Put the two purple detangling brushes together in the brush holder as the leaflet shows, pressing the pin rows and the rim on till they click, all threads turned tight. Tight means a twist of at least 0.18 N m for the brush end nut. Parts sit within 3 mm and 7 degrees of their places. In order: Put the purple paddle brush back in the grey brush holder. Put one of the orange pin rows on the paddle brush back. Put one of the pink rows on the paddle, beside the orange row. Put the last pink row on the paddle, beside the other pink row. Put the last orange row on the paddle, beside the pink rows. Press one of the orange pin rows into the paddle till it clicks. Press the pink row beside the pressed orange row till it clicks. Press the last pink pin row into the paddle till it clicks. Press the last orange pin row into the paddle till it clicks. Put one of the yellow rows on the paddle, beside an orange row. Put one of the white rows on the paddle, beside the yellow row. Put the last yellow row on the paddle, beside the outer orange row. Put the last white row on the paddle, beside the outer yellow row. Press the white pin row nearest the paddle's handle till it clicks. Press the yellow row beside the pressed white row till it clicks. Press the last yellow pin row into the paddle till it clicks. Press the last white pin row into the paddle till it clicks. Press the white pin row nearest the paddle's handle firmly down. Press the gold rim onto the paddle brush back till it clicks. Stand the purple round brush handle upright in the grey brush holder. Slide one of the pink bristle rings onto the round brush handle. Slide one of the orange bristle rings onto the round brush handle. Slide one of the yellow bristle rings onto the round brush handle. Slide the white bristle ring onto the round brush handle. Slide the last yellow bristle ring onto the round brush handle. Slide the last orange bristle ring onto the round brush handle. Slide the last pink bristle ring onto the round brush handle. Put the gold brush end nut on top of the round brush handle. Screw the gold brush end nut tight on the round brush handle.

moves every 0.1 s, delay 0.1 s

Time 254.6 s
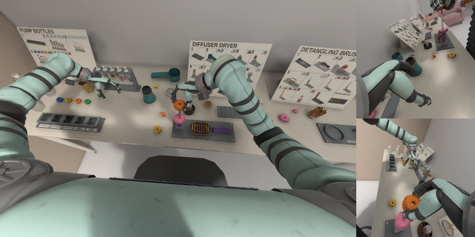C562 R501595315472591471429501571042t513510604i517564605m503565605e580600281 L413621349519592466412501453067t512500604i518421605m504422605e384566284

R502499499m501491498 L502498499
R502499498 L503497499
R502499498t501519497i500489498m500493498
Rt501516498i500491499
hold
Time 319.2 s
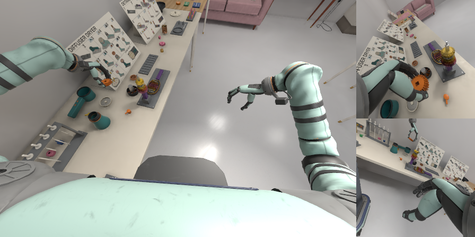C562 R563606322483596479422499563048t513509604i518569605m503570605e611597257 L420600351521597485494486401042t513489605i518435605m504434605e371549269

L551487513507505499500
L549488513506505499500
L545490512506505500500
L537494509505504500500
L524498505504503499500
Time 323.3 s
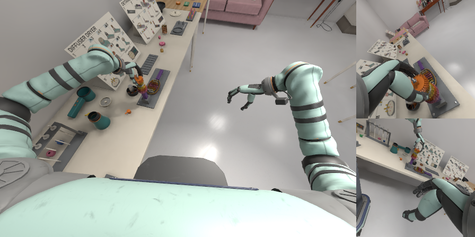C562 R562606321483596479422499563048t513509604i518569605m503570605e611597256 L451607361519598497483501402049t513493605i518432605m503430605e385566287

Lt500504500
Lt500501500
Lm500499500
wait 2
L498496500
L496492500
L492487500
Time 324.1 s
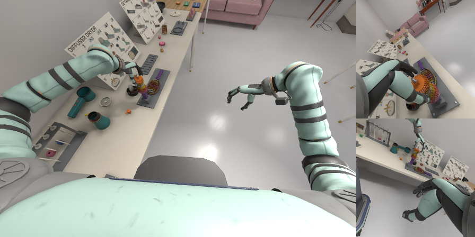C562 R562606321483596479422499563048t513509604i518569605m503570605e611597256 L451607361519598497483501402061t513497605i518424605m503424605e385566287

L488483500
L484481501
L481480501
L484484501
L490489501
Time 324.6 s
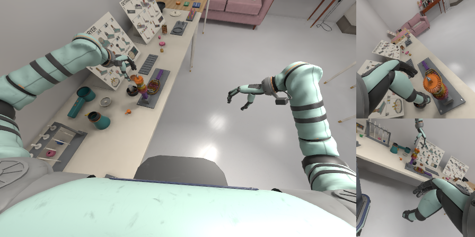C562 R562606321482596479422499563048t513509604i518569605m503570605e611597256 L443599362519598497483501402061t513497605i518424605m503424605e381560284

L495494500
hold
hold
hold
B501499501
B502496507
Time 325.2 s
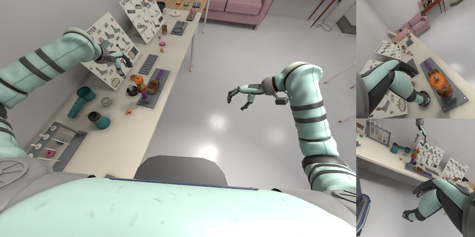C562 R562606321483596479422499563048t513509604i518569605m503570605e611597256 L440596362519598497483501402061t513497605i518424605m503424605e380558283

B505492514
B508487522
B511483529
B514479536
B517476543
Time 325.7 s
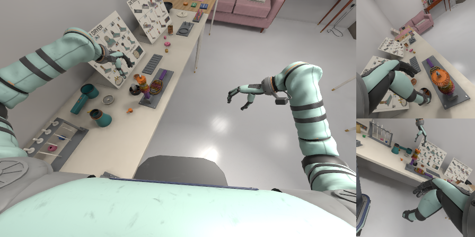C562 R563606322483596479422499563048t513509604i518569605m503570605e611597257 L441596363519598497483501402061t513497605i518424605m503424605e381558284

B520472550
B522468556
B524465561
B526463565
B528461570
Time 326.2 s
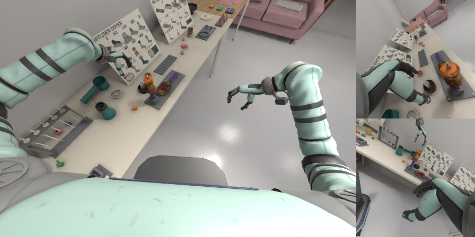C562 R563606322483596479422499563048t513509604i518569605m503570605e611597257 L441596363519598497483501402061t513497605i518424605m503424605e381558284

B530459574
B531458576
B532456579
B533455581
B533455582
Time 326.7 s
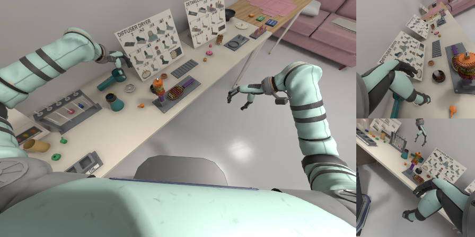C562 R563606322483596479422499563048t513509604i518569605m503570605e612597262 L440596363519598497483501402061t513497605i518424605m503424605e381558282

B533454582
B533454581
B533455580
B532457578
B531458576
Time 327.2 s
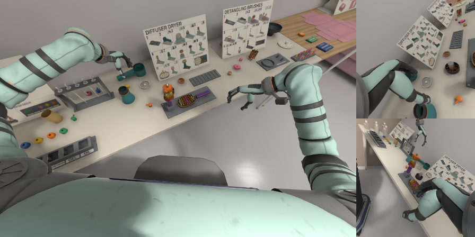C562 R562606322482596479422499563048t513509604i518569605m503570605e610597257 L440596363519598497483501402061t513497605i518424605m503424605e380558284

B529460572
B527462568
B526464564
B524467559
B521470553
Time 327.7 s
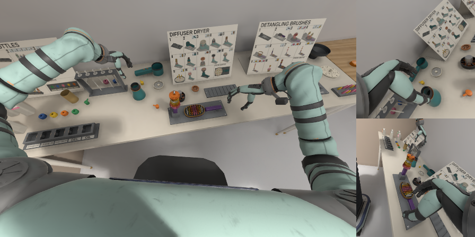C562 R562606321482596479422499563048t513509604i518569605m503570605e610597257 L440596362519598497483501402061t513497605i518424605m503424605e380558283

B518473546
B515477540
B513481534
B510485526
B507489519
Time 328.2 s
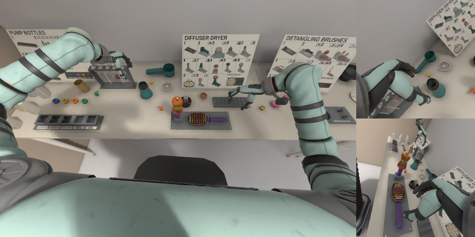C562 R562606321482596479422499563048t513509604i518569605m503570605e610597256 L440596362519598497483501402061t513497605i518424605m503424605e379558283

B504494512
hold
hold
hold
hold
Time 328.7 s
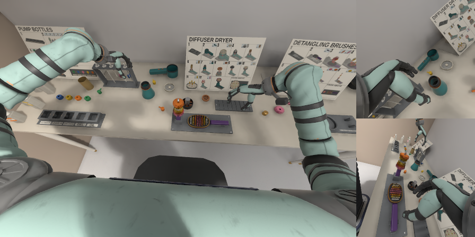C562 R562606321482596479422499563048t513509604i518569605m503570605e611597256 L440596362519598497483501402061t513497605i518424605m503424605e380558283

hold
R502500500
R506501500500503500500t500495500i500506500m500505500
R511502500500506500500t500489500i500512500m500511500
R519506502500510499500t500489500i500511500m500511500
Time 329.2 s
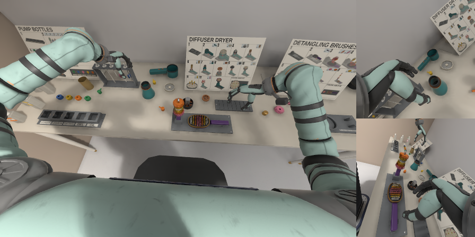C562 R564606322482596480423499564050t513508604i518570605m503571605e611597255 L440596362519598497483501402061t513497605i518424605m503424605e380558283

R527509504500515499500
R532511504500517499500e498508483
R534512505500517499500
R534512505500518499500
R533512505501518499500
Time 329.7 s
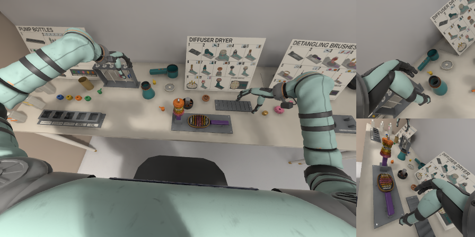C562 R578612325478596484443500582072t513497604i518581605m503582605e611600248 L440596362519598497483501402061t513497605i518424605m503424605e380558283

R533512505501518498500e495508490
R534512505500518498500e494508492
R533512505500518499500
R533512505500518499500
R533511505500518498500
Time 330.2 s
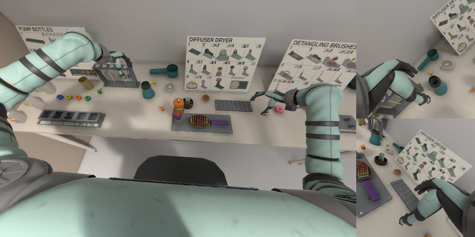C562 R597619328475597493474501597072t513497604i518581605m503582605e610603242 L440596362519598497483501402061t513497605i518424605m503424605e380558283

R534511505500519498500
R533512505500519498500e493506501
R533512506501518498500
R533512506501518498500
R533511506500518498500
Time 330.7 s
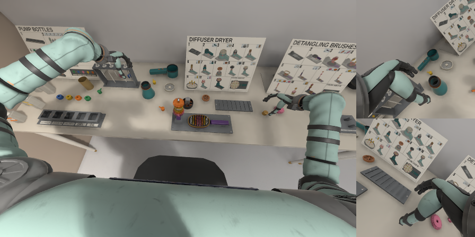C562 R616627332476597501509501600072t513497604i518581605m503582605e607605241 L440596362519598497483501402061t513497605i518424605m503424605e380558283

R533511506500518499500
R533511506500519499500
R532512505500519498500
R532512505501518498500
R533511506501518498500
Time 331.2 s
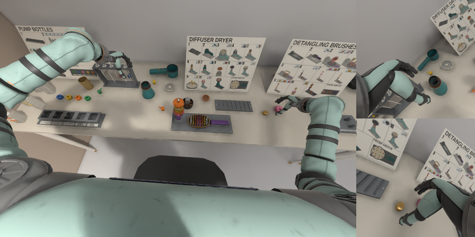C562 R634634335479597508543502590072t513497604i518581605m503582605e606605244 L440596362519598497483501402061t513497605i518424605m503424605e380558283

R533511506500518498500
R531510506500518498500
R528509505500516498500
R521506504500512498500
R514503503501508499500
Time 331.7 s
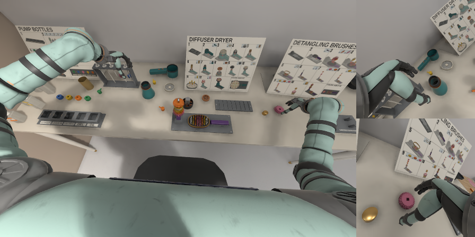C562 R652641338484598514569501572072t513497604i518581605m503582605e606603251 L440596362519598497483501402061t513497605i518424605m503424605e380558283

R506500501501504499500
R501499500
hold
hold
hold
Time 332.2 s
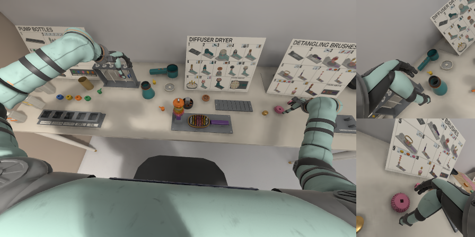C562 R656643340486598516574500567072t513497604i518581605m503582605e607602254 L440596362519598497483501402061t513497605i518424605m503424605e380558283

hold
hold
R499498499500501500500
hold
hold
R500498500
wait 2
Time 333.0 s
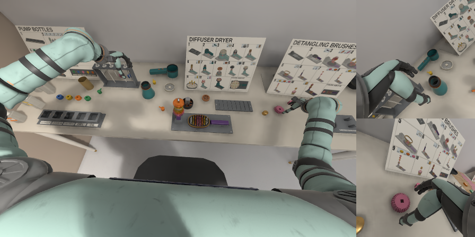C562 R656643340486598516575500566072t513497604i518581605m503582605e606602254 L440596362519598497483501402061t513497605i518424605m503424605e380558283

hold
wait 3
R498503502
R497508505
R497514508
R496516509
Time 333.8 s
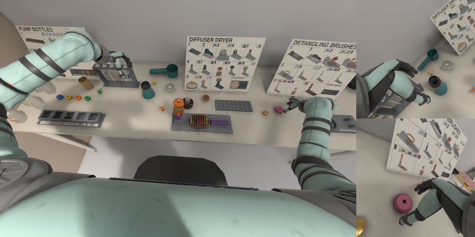C562 R655646342486598516575500566072t513497604i518581605m503582605e606602255 L440596362519598497483501402061t513497605i518424605m503424605e380558283

R496515506
R498511503
R498507501
R499504500
R499501499
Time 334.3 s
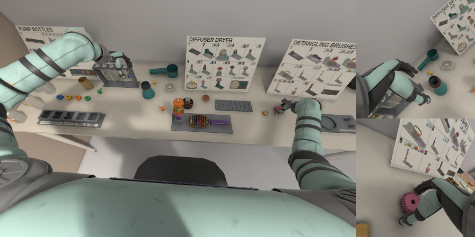C562 R654653344486598516575500566072t513497604i518581605m503582605e604601259 L440596362519598497483501402061t513497605i518424605m503424605e380558283

hold
R500500499
Rm501500500
Rt500504500i500496500m500497500
Rt500506500i500494500m500494500
Rt500506500
Rt500506500i500494500m500494501
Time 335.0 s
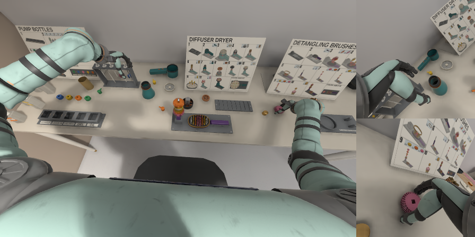C562 R654653345487598516575499566064t513501604i518577605m503580605e604601259 L440596362519598497483501402061t513497605i518424605m503424605e380558283

Rt500506500i500494500m500494501
Rt500506500i500494500
Rt500505500i500494500m500495500
Rt500500501i500499500m500495500
Rm500495500
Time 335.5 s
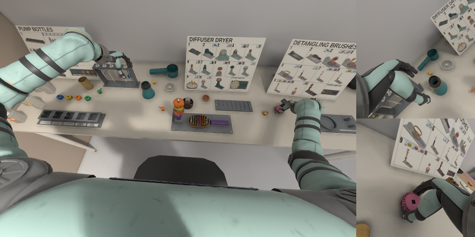C562 R654653345487598516575499566053t513507604i518570605m504575605e604601259 L440596362519598497483501402061t513497605i518424605m503424605e380558283

Rm500495500
Rt500498499m500495500
Rt500497499m500495500
Rm500495500
Rm500495500
Rm500495500
hold
Rm500495500
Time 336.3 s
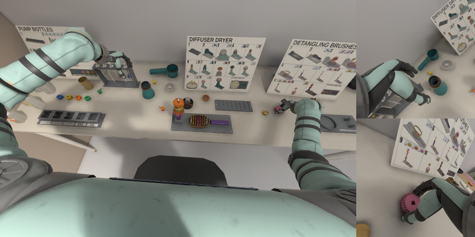C562 R654653345487598516575499566054t512503604i518570605m504568605e604601259 L440596362519598497483501402061t513497605i518424605m503424605e380558283

Rt500503500m499500500
Rt501511500i500494500m500498500
Rt501519499i499489499m500496499
Rt501523498i499487498m500493499
Rm500492499
Rt500522497i500487498m500490498
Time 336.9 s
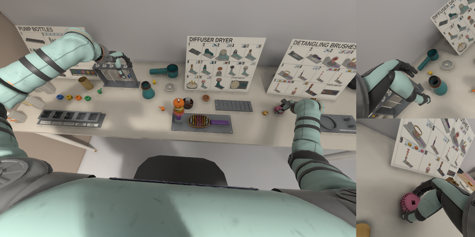C562 R654653345487598516575499566049t513506604i518567605m504568605e604601259 L440596362519598497483501402061t513497605i518424605m503424605e380558283

hold
hold
R499493499 L495500496
R497486498500499501500 L488503493
R489477497500496500500 L479506488
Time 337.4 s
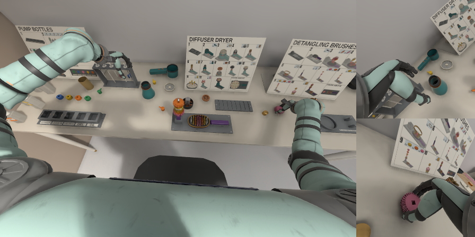C562 R654652344486598516575500566048t512507604i518567605m503567605e604601259 L440596362519598497483501402061t513497605i518424605m503424605e379558282

R479471496500493500500 L471509484
R467471495500490500500 L466510482
R458473495500487500500 L465511482
R455474494500486501500e489511489 L466511483
R454475494499485501500 L469510484
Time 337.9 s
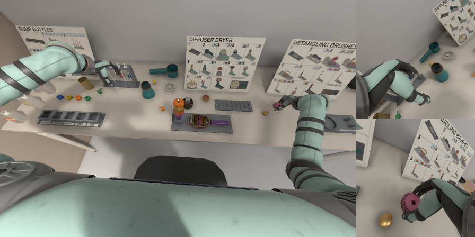C562 R640639343485598514564499577048t512507604i518567605m503567605e602606252 L424602354519598498483501402061t513497605i518424605m503424605e372554270

R453476494499485501500 L477507488
R453476494500485501500 L486504492
R453476494500485501500 L493501496
R453476494500485501500
R453475494500485501500
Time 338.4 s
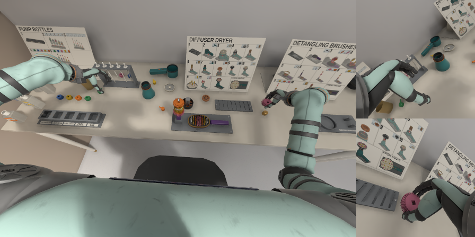C562 R614626340482598509541499591048t512507604i518567605m503567605e598610248 L413606349519598498483501402061t513497605i518424605m503424605e369550262

R453475494499485501500
R453475494499485501500
R453475494500485501500
R453475494500485501500e497497514
R453475494499484501500e497496518
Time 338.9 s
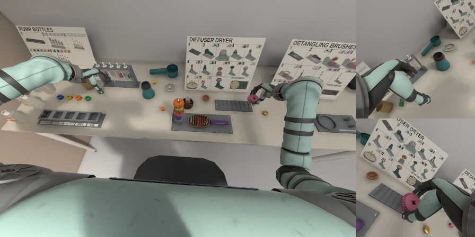C562 R588614336481598503515500599048t512507604i518567605m503567605e597610250 L413606349519598497483501402061t513497605i518424605m503424605e369550262

R453475493499484501500e498494520
R453475493500485501500e499492522
R453475494500485501500e499490525
R453475494499485501500e498487527
R453477493499485501500e494487528
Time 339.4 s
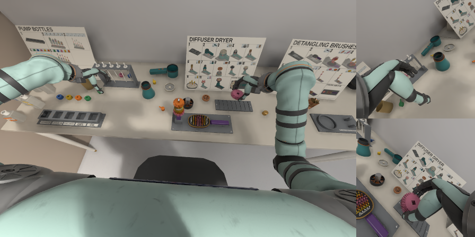C562 R562601333480598497486500599048t512507604i518567605m503567605e596607261 L413606349519598497483501402061t513497605i518424605m503424605e369549262

R452481493500484501500e490489527
R450487493500484501500e484493525
R449492493500484501500e478495523
R448495493500484501500e473498520
R447497493500484501500e469499518
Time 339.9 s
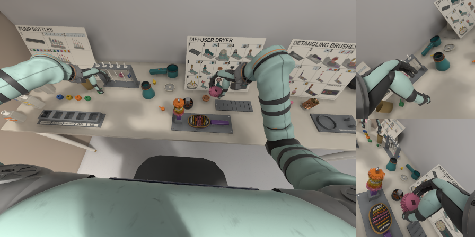C562 R535593330482598491458501591048t512507604i518567605m503567605e589602275 L413606349519598497483501402061t513497605i518424605m503424605e369549262

R447498492500483501500e467498517
R449499492500483501500e466498515
R455501493500486501500e468499510
R462502494500488501500e477497508
R475503496500492501500e490496506
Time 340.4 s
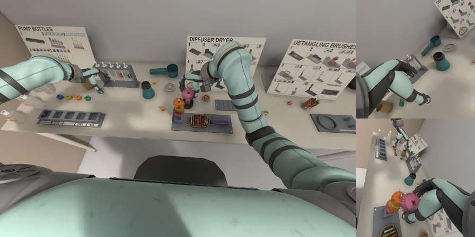C562 R507593326485598486434501575048t512507604i518567605m503567605e572601283 L413606349519598497483501402061t513497605i518424605m503424605e369549262

R488504497500496501500e498498503
Re500500501
R500499499
hold
hold
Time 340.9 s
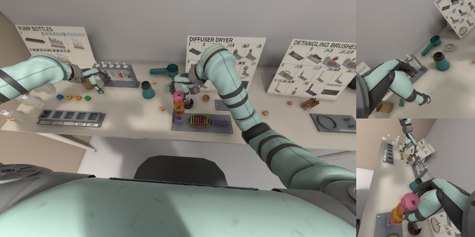C562 R500595325486598484428501569048t512507604i518567605m503567605e570599285 L413606349519598497483501402061t513497605i518424605m503424605e369549262

hold
hold
R502499498 L502498498
R503499498
hold
hold
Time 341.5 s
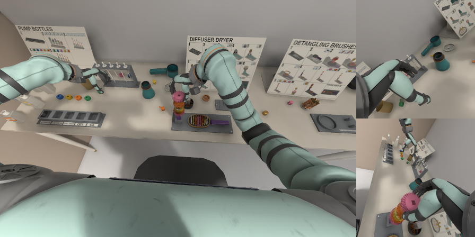C562 R500595325486598484428501569048t512507604i518567605m503567605e570600285 L414606349519598497483501402061t513497605i518424605m503424605e369549262

L501499499
hold
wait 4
R500501500501500500500
R500504500502500500500
R500507500502500500500
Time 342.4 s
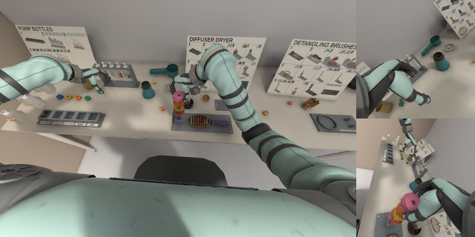C562 R500595325486598485428500569048t512507604i518567605m503567605e570600284 L414606349519598497483501402061t513497605i518424605m503424605e369549262

R500511500502500500500e504503495
R501513499e510501496
R502512499
R501509499
R500505499 L501498499
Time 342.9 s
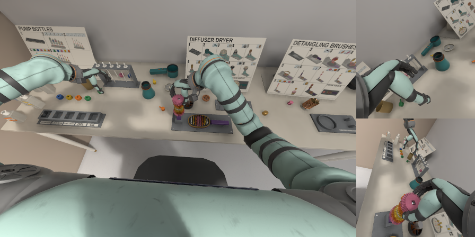C562 R500602326486598487428499569048t512507604i518567605m503567605e572602281 L414606349519598497483501402061t513497605i518424605m503424605e369549262

R501502499
hold
R501499499
Ri498487498m501490498
Rt500517499i498490499m501492499
Rt500506500i500497500m500497500
Rt500499500i501500500m500501500
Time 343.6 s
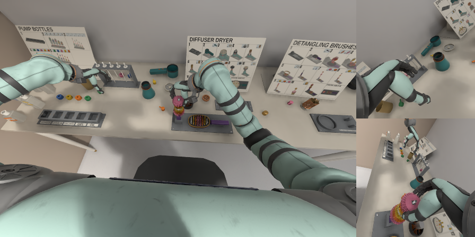C562 R500604326486598487428499569048t512506604i517567605m504567605e572603281 L414606349519598497483501402061t513497605i518424605m503424605e369549262

Rt500499500i501501500m500502500
Rt500499500i500502500m500502500
Rt500499500i500503500m500503500
Rt500495500i500508500m500506500
Rt500494500i500509500m500509500
Rt500496500
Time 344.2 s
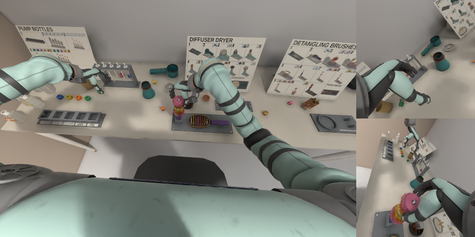C562 R500604326486598487428499569056t512503604i518571605m503572605e572603280 L414606349519598497483501402061t513497605i518424605m503424605e369549262

Rt500499500
Rt500501500i499501500
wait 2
Ri500501500
Rt501498500i501503500m500502500
Rt501494500i502507500m501505501
Rt500492499i502507500m502509500
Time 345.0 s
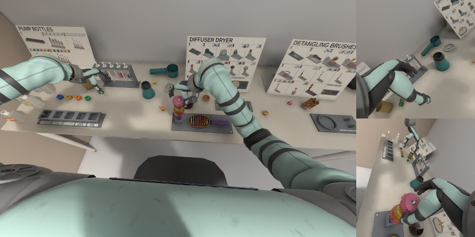C562 R500604326486598487428499569069t513498604i518580605m503580605e572603280 L414606349519598497483501402061t513497605i518424605m503424605e369549262

Rt500492499i502507499m502509500
Ri501504499
hold
hold
hold
R503494501t500505501i500494501m500495500
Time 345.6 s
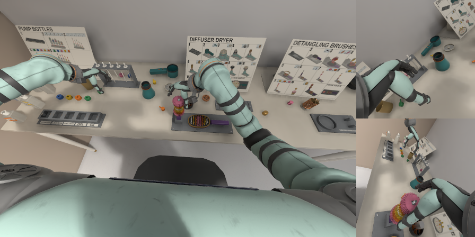C562 R500604326486598487428499569081t513489603i520589604m506589605e572603280 L414606349519598497483501402061t513497605i518424605m503424605e369549262

R506489503t500511501i500489501m500489500
R512482508t500513501i500488501m500488500
R519478512t500513500i500489500m500488500
R528483513500501499500t500512500i500489500m500488500
R536492511500503499500t500504500i500499500m500498500e520495499
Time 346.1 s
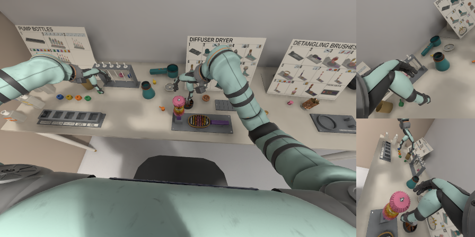C562 R506596330486598487428499569058t513504604i520574606m505575605e576598285 L414606349519598497483501402061t513497605i518424605m503424605e369549262

R543502507501504499500t500511500i500495500m500495500e522504487
R547511503501504498500t500503500e525508479
R548516501501505498500t500506500i500497500e525509476
R548518500501506498500t500499500e523510474
R548517501501505498500i500499500m500499500e521509474
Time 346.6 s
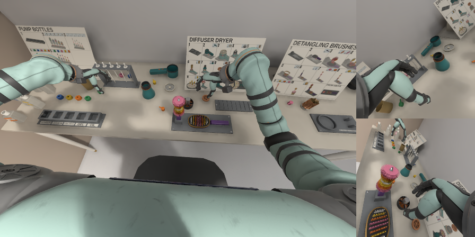C562 R530601334488599490434499575043t513513605i520568606m505569605e589600277 L414606349519598497483501402061t513497605i518424605m503424605e369549262

R549516501501505497500e519506475
R549517501501505497500e517506475
R548517501501505498500e514505476
R548517501501506498500e512505477
R549517500501506497500e510503479
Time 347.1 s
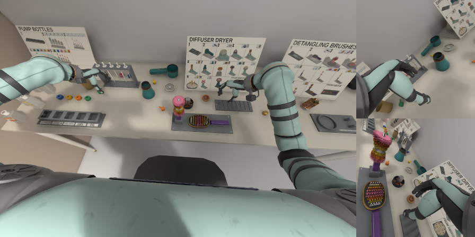C562 R557611335490599493442500581044t513511605i520567606m505568605e599604263 L414606349519598497483501402061t513497605i518424605m503424605e369550262

R548517500501505497500e509503481
R548517501501505498500e508502483
R548517501501506498500e506501486
R548517501502506497500e505501488
R548517501502505497500e504500491
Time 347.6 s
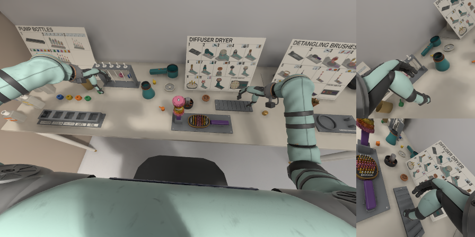C562 R584621336493600496451500587044t513511605i520567606m505568605e604605252 L413606349519598497483501402061t513497605i518424605m503424605e369550262

R548517501501505498500e504499494
R548517501501505498500e504498497
R548517501501506497500e504497499
R548516501501506497500e504496502
R547516501501505497500
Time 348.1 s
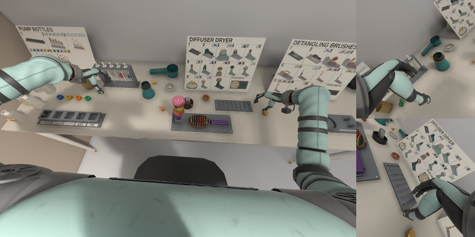C562 R611632337496600498460500592044t513511605i520567606m505568605e606604249 L413606349519598497483501402061t513497605i518424605m503424605e369550262

R545516501501505497500
R541514501501505497500
R531510501501504498500
R520506501
R509502500501501499500
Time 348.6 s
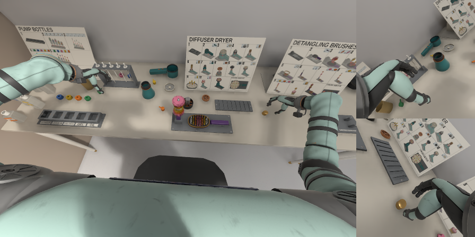C562 R632640337499600499467500594044t513511605i520567606m505568605e609601252 L413606349519598497483501402061t513497605i518424605m503424605e369549262

R502499500501501499500
hold
hold
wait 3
R499498500
hold
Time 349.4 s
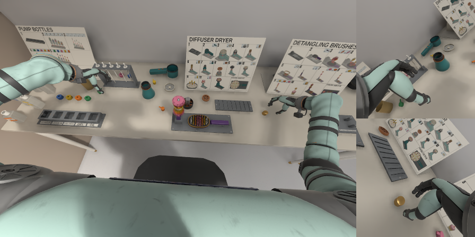C562 R634640338500600500468500595044t513511605i520567606m505568605e609600253 L413606349519598497483501402061t513497605i518424605m503424605e369549262

hold
hold
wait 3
R499500499500498500500
R498502499500495500500
R497505499500491500500
